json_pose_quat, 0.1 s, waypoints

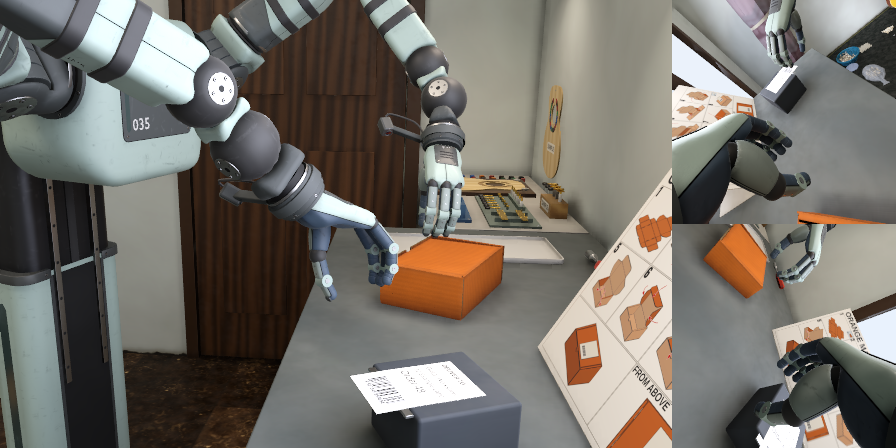R 479 -99 147, 21 2 -98, 57 81 14, 46, tips 13 10 104, 18 69 105, 3 69 105, -11 69 102. L 489 147 160, -14 -6 -99, -48 87 1, 35, tips 13 -16 104, 17 -63 105, 4 -64 105, -11 -64 102. Base. Camera 751 -733 390, -41 88 -25, 91 42 1
{"right": {"position": [0.479, -0.099, 0.147], "rotation": [0.095, 0.306, 0.946, 0.042], "gripper": 0.046, "thumb": [0.013, 0.010, 0.104], "index": [0.018, 0.069, 0.105], "middle": [0.003, 0.069, 0.105], "ring": [-0.011, 0.069, 0.102]}, "left": {"position": [0.489, 0.147, 0.160], "rotation": [0.075, 0.250, -0.965, 0.013], "gripper": 0.035, "thumb": [0.013, -0.016, 0.104], "index": [0.017, -0.063, 0.105], "middle": [0.004, -0.064, 0.105], "ring": [-0.011, -0.064, 0.102]}, "base": [0.000, 0.000, 0.000]}

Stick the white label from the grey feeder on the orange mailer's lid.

{"right": {"position": [0.488, -0.138, 0.132], "rotation": [0.066, 0.304, 0.935, 0.170], "gripper": 0.037, "thumb": [0.013, 0.015, 0.104], "index": [0.018, 0.064, 0.105], "middle": [0.003, 0.064, 0.105], "ring": [-0.011, 0.064, 0.102]}, "left": {"position": [0.488, 0.149, 0.160], "rotation": [0.074, 0.250, -0.965, 0.013], "gripper": 0.036, "thumb": [0.013, -0.015, 0.104]}, "base": [0.001, -0.001, 0.001]}
